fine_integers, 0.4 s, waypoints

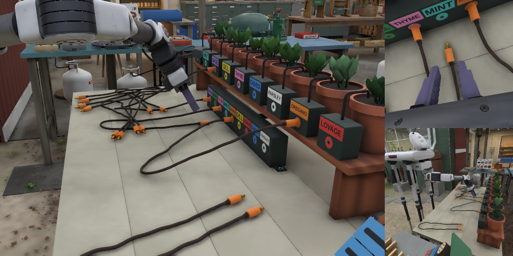R 812 51 65, 47 -4 -88, -10 -100 0, 27. Base. Camera 545 -943 388, 24 90 -36, 97 -26 0
81178,5070,6531,30236,-1470,7665,2742,0,0,0

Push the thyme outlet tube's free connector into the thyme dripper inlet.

83813,4651,1573,30020,-1159,8529,2742,-3,1,0
